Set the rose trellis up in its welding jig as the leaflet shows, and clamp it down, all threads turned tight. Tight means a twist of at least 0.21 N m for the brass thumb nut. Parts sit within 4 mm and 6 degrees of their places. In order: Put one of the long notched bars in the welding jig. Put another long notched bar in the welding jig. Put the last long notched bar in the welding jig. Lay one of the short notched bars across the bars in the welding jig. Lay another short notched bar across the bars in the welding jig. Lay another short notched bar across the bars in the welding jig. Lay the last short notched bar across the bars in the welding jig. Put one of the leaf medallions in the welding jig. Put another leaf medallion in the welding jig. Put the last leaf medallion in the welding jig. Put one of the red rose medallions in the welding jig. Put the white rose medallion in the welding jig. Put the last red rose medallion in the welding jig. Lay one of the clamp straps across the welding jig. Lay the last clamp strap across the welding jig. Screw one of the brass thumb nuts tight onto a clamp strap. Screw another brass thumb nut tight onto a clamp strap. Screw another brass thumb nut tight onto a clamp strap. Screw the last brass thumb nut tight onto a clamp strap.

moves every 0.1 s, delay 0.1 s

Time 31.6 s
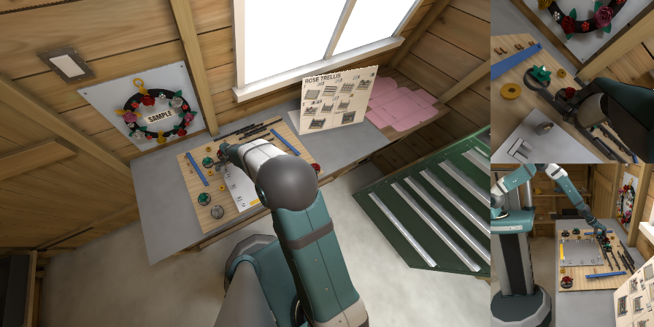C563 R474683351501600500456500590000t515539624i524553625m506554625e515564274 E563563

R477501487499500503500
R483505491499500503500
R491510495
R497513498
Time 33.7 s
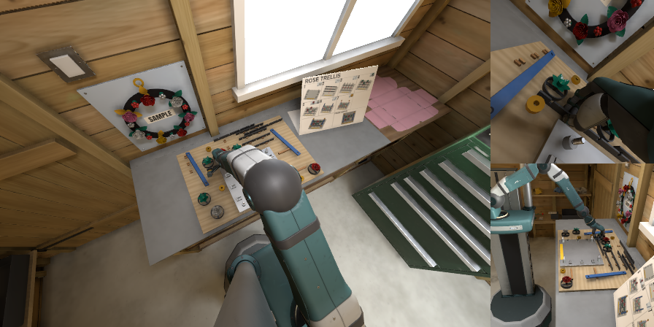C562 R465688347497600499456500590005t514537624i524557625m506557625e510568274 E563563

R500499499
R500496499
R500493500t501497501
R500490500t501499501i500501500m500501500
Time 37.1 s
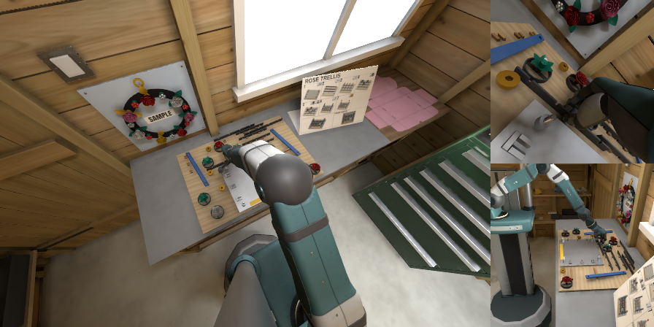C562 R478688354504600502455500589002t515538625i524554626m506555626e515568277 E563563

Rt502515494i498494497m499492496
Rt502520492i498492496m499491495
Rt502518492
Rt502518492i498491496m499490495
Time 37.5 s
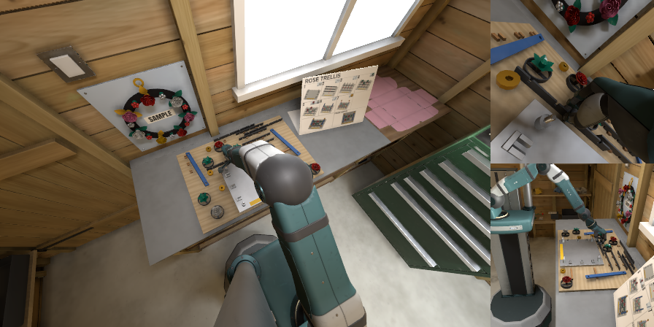C562 R478688354504600502455500589000t515540624i523554625m506554625e515568277 E563563

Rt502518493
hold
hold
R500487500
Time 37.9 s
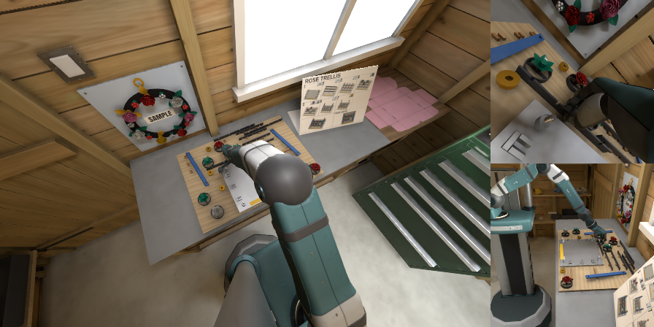C562 R478688354504600502455500589000t515540624i523554625m505553625e515568277 E563563

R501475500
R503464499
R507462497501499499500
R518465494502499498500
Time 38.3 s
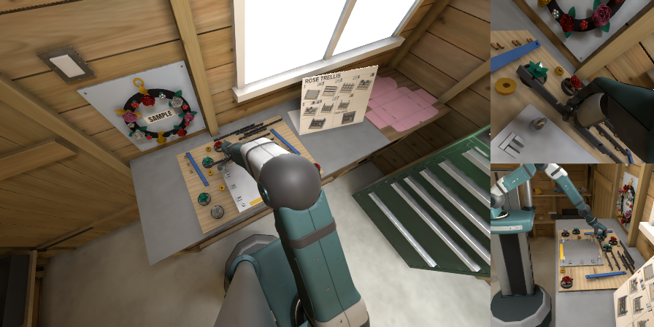C562 R478680354504600502455500589000t515540624i523554625m505553625e516562274 E563563

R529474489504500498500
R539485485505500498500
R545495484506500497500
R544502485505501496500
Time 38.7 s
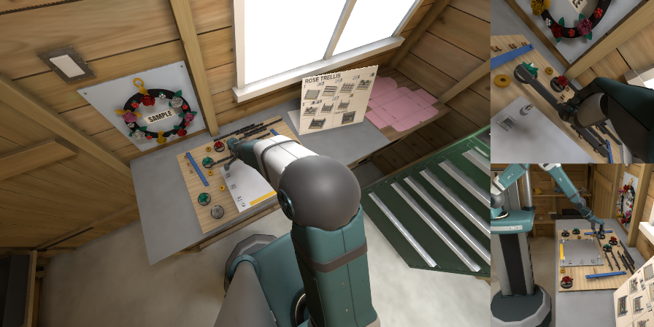C562 R489669350506600508455496589000t515540624i523554625m505553625e523552267 E563563

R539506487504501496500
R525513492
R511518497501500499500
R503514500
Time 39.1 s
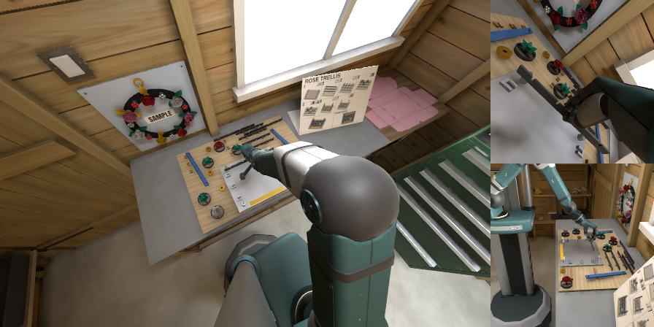C562 R503671345510599514455492589000t515540624i523554625m505553625e528549265 E563563

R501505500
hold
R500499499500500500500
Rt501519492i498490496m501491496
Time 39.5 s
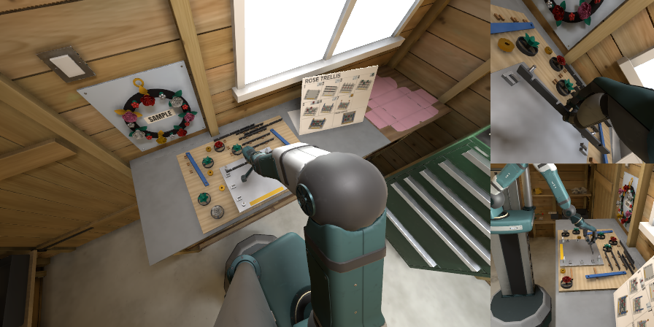C562 R504675345511598514455492589000t515540624i523554625m505553625e528551267 E563563

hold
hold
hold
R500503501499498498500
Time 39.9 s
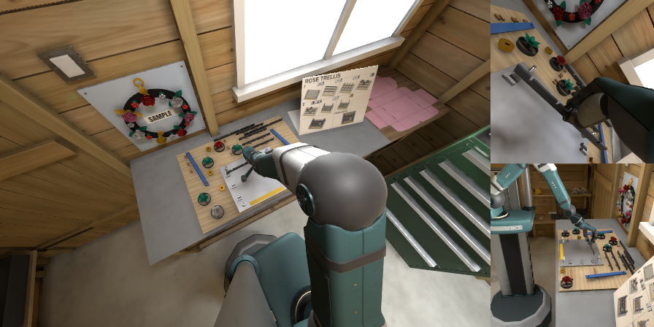C562 R504675344511598514455492589000t515540624i524553625m508553626e528551267 E563563

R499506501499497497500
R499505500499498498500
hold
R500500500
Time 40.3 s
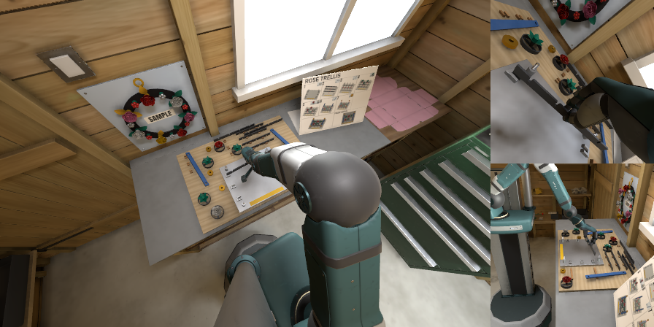C563 R504677345513598513453495588000t515540624i524553625m508553626e527552268 E563563

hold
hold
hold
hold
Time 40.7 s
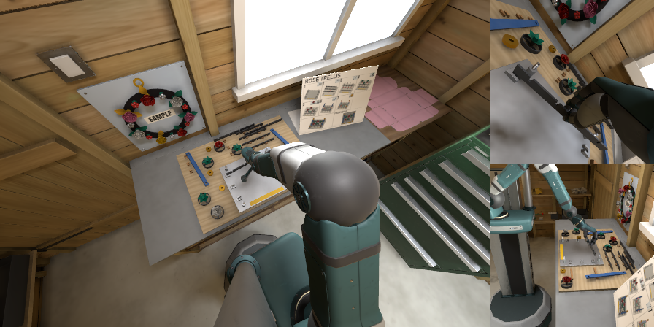C563 R504677345513598513453495588000t515540624i524553625m508553626e527552268 E563563

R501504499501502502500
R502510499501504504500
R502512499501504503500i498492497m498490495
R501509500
